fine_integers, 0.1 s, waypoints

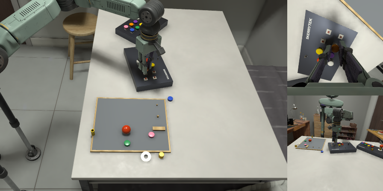R 795 43 83, 0 -1 -100, -86 -50 0, 20. Camera 649 -707 789, 13 64 -76, 99 -11 7
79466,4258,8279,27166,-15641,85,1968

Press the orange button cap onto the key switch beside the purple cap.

79519,4236,8271,27192,-15626,72,1033
